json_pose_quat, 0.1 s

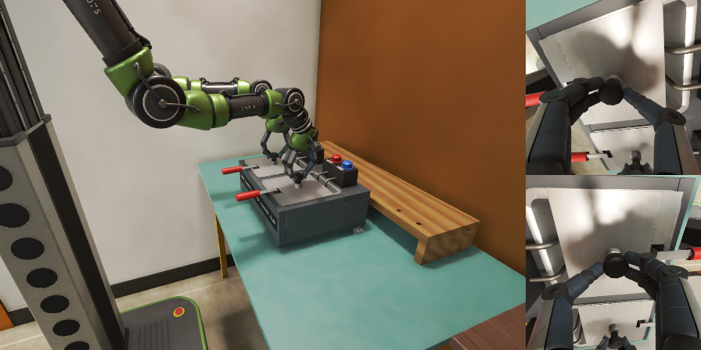R 602 -101 948, -10 -1 -99, -99 -9 10, 23, tips 0 -19 145, 12 22 146, -12 21 146. L 602 99 947, -10 4 -99, 93 -36 -11, 24, tips 0 20 145, 12 -20 146, -12 -22 147. Base. Camera 230 -802 1321, 30 85 -43, 94 -35 -3
{"right": {"position": [0.602, -0.101, 0.948], "rotation": [0.038, 0.736, -0.675, -0.034], "gripper": 0.023, "thumb": [0.000, -0.019, 0.145], "index": [0.012, 0.022, 0.146], "middle": [-0.012, 0.021, 0.146]}, "left": {"position": [0.602, 0.099, 0.947], "rotation": [0.045, -0.824, -0.563, 0.032], "gripper": 0.024, "thumb": [0.000, 0.020, 0.145], "index": [0.012, -0.020, 0.146], "middle": [-0.012, -0.022, 0.147]}, "base": [0.000, 0.000, 0.000]}

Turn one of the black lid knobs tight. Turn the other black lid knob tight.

{"right": {"position": [0.602, -0.102, 0.948], "rotation": [0.034, 0.658, -0.751, -0.038], "gripper": 0.009, "thumb": [0.000, 0.000, 0.136], "index": [0.012, 0.004, 0.140], "middle": [-0.012, 0.006, 0.141]}, "left": {"position": [0.601, 0.098, 0.947], "rotation": [0.049, -0.881, -0.470, 0.027], "gripper": 0.009, "thumb": [0.000, -0.001, 0.136], "index": [0.012, -0.006, 0.141], "middle": [-0.012, -0.003, 0.140]}}
